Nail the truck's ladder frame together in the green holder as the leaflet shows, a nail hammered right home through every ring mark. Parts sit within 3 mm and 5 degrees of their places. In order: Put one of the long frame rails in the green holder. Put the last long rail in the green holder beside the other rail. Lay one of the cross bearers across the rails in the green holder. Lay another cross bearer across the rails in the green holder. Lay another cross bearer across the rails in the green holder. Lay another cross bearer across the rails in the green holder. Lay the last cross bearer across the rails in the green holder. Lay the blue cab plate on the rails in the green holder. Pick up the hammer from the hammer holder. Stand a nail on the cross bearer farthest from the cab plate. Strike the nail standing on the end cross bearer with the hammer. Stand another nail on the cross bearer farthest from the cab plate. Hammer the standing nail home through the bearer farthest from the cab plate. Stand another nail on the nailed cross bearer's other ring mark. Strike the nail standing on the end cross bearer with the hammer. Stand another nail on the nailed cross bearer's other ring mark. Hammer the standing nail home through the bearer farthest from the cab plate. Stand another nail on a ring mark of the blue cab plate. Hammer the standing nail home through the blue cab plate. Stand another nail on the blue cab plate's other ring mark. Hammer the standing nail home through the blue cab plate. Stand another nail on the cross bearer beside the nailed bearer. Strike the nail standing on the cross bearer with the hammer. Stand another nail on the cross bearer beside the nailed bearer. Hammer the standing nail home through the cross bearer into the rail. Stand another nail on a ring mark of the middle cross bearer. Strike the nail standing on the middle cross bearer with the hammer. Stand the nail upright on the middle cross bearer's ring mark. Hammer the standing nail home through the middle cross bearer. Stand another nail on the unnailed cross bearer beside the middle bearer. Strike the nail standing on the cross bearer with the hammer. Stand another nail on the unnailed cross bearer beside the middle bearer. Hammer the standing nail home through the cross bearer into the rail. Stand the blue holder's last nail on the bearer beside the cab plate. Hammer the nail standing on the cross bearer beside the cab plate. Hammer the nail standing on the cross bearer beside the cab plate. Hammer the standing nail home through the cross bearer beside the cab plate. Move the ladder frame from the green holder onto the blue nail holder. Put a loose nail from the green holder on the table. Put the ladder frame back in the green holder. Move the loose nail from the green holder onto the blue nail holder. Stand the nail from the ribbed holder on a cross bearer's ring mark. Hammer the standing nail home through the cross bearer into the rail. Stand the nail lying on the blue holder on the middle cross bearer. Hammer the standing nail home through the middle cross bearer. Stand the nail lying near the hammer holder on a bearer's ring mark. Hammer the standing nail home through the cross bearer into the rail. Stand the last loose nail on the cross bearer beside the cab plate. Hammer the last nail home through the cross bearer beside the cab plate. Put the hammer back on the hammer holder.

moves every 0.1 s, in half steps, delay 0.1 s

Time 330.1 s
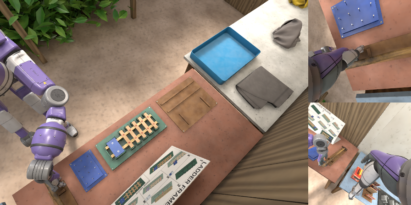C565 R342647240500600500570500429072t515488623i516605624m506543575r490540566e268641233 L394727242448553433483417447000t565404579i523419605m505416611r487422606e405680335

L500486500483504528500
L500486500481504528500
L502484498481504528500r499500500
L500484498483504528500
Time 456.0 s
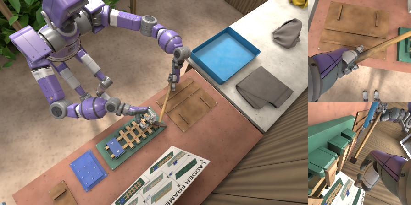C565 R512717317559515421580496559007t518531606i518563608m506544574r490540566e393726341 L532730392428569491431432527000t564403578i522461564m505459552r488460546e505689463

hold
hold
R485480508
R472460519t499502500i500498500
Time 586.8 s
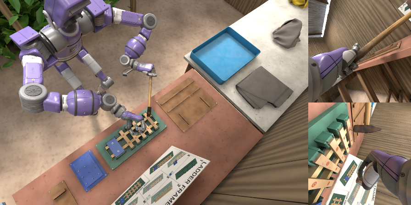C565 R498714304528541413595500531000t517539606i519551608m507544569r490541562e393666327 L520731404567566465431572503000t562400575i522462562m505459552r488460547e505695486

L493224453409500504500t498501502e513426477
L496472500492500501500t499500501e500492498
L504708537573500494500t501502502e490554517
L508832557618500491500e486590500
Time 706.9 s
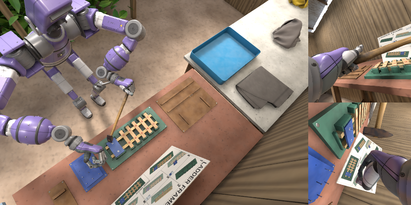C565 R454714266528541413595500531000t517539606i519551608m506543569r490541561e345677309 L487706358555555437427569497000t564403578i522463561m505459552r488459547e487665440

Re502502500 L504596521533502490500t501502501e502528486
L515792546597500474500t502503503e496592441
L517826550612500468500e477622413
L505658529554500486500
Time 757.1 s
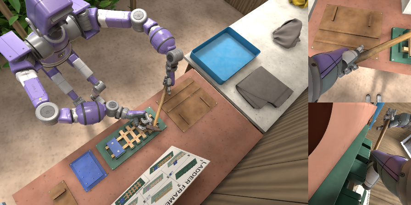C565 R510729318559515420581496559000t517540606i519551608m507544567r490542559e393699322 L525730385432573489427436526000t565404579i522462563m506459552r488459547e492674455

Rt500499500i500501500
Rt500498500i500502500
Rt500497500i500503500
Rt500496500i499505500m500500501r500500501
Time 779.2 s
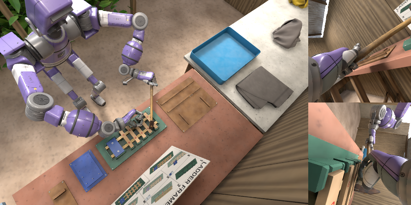C565 R503730329588547490512499599000t517539606i520550606m506544568r490541560e394676322 L521732389567566466431572503000t562401576i522462563m505459552r488460547e492682467

Re498506500 L496176443395502507500t501503504e489412545
L495314471437502503500t498500501e492452519
L502580514528502499500t501501501e500518496
L509778543597500495500e510570465
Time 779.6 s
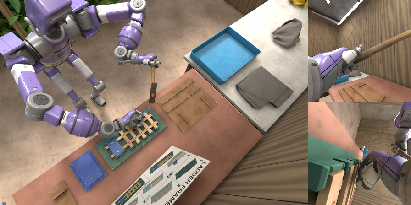C565 R503730329588547490512499599000t517539606i520551607m506544568r490541560e394676322 L520700382566552446429567479000t563402578i522462562m505459552r488459547e491673473

L506842555620500491500e510598423
L499680532563502493500
L495432493477502504500e497480528
L498254464422500510500e491422559
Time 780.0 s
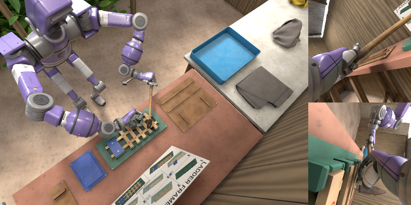C565 R503730329588547490512499599000t517539606i520551607m506544568r490541560e394676322 L521733388567565466431572503000t562400574i522462562m505459552r488460547e492682467

Re504504500 L496176445396500509500e489410543
L496300467t497499501
L500582516528500499500t500501501e502522498
L509778543597500493500e510568465
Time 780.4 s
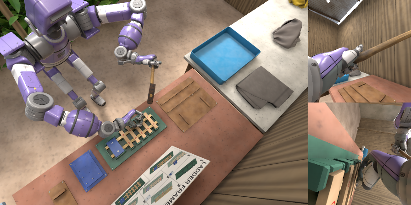C565 R503730329588547490512499599000t517539606i520551607m506544568r490541560e394675322 L520700382566552446429567479000t563402578i522462561m505459552r488459547e491673472

L508842555620502491500e510592427
L500688534t501501501
L494430495477500504500e497478526
L494252459423500508500e493426562
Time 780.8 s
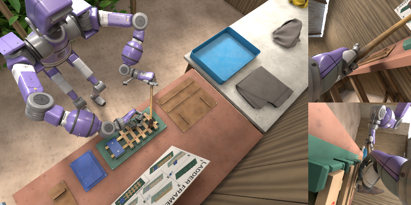C565 R503730329588547490512499599000t517539606i520550606m506544568r490541560e394675322 L521734389567566467431572504000t561400575i522462562m505459552r488460547e492683467

Re498506500 L497168439393500506500e489408545
Rt501501499 L495310469435502503500t498500501e492448519
L500574516526502499500t500501501e500516498
L507778545597500495500e510574467
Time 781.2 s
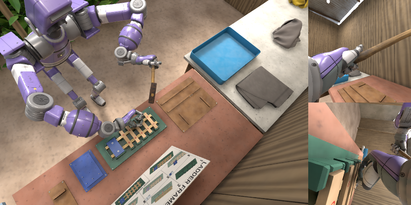C565 R503730329588547490512499599000t517539606i520551607m506544568r490541560e394676322 L520702382566553446429568480000t563402577i522462562m505459552r488459547e491673472

L508834555618502491500t502502502e510592427
L500684532565502495500e503554450
L495432493477500504500e499478530
L494248459421500507500e493424564
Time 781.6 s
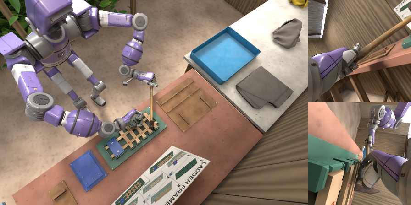C565 R503730329588547490512499599000t517539606i520550606m506544568r490541560e394676322 L521734389567566467431572504000t562400575i522462562m505459552r488460547e492683467

L496170443392500508500t501504505e491410547
L495310469435502505500t497500501
L502582516528502497500t500501501e502522502
L507778545595500492500e510568465
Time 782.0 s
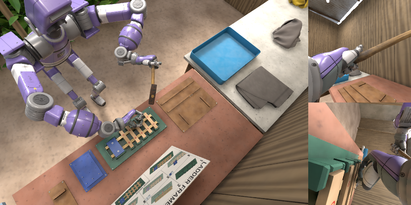C565 R503730329588547490512499599000t517539606i520551607m506544568r490541560e394676322 L520702383566553446429568480000t562402578i522462562m505459552r488459547e491674472

Rt500502499 L506832555616500491500e510590425
L500686532565502495500e504554448
L495432493477502506500e497478528
L496248459421500509500t508509510e493424566
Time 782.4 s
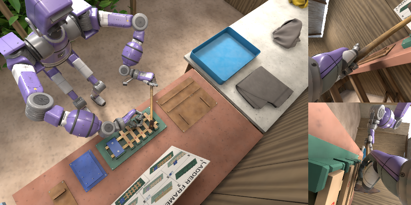C565 R503730329588547490512499599000t517539606i520550606m506544568r490541560e394676322 L521734389567566466431572503000t561400575i522462562m505459552r488460547e492682467

L496176443395500507500e491414543
L495304469433502503500t499500501
L500576516526502499500t501501501e500518498
L507780545597500495500e510568465
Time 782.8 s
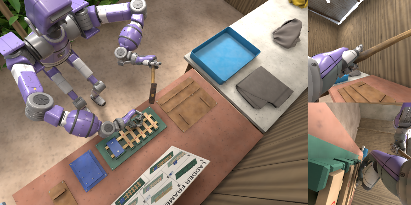C565 R503730329588547490512499599000t517539606i520551607m506544568r490541560e394676322 L520702382566552446429567479000t563402578i522462562m505459552r488459547e491674472

Ri500499500 L506840555620500491500e510592423
L500680532565502493500e503556450
L495428493477500504500e499474530
L495322473447502506500e495440550
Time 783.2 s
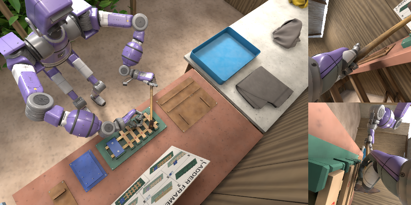C565 R503730329588547490512499599000t517539606i520550606m506544568r490541560e394676322 L521735389567566467431572504000t562400575i522461562m505459552r488460547e492683466

L496374479466502502500t502504505e496456534
L499464494t499501501e499486512
Lt500501502e500498502
Lt500501501
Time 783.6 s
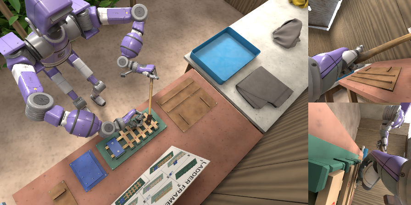C565 R503730329588547490512499599000t517539606i520550606m506544568r490541560e394676322 L520719386567561458431572494000t563403579i522463562m505459552r488459547e491677470

L500498500498500500500
R498508498 L500476496490500501500
R494492497 L501362474447500504500e496468520
R485474492 L498282462417500507500e492452519
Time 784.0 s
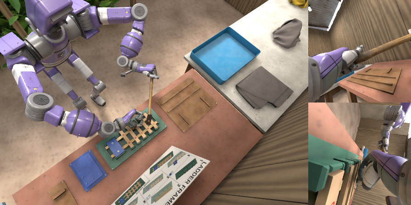C565 R503730329587548490512499599000t517539606i520551607m506544568r490541560e394675321 L521707383566556450430570485000t564404579i522463562m505459552r488459547e491674471

R464454482498504498500 L495446493477500504500e497494506
R449448472498510500500 L500690534565500497500e506548481
R460464465500520500500 L508832553614500492500e512584445
R482480464500530498500 L505792549602502491500e507586422
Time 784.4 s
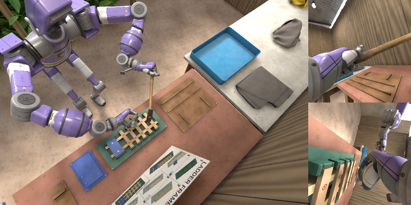C565 R494721323586547482520500598000t517539606i520551607m506544568r490541560e383667317 L521730387567566467431572505000t564404579i522463562m505459552r488459547e492681467

R494486465498534498500 L497552512516500498500e501518488
R500490468498536500500i500499499 L492332479447500508500e496446556
R503492468498536498500 L496196447407500508500e492408557
R503492468498534498500 L494208449405502506500t499501502e490426533
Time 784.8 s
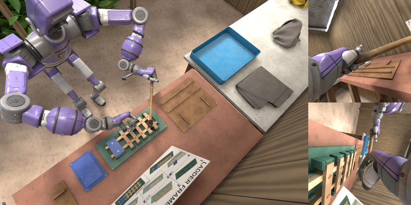C565 R494718315579545460545501589000t517539606i520551607m506544568r490541560e378666315 L521708383566555450430570484000t563403579i522463562m505459552r488459547e491675471

R502496466498534498500 L497440494480500502500t500501501e497486510
R506494466498536498500 L504688535565500495500t501501501e506544483
R508498467498536500500 L508826553614500492500e511584441
R508492467498534498500 L503794551606502491500e506586424
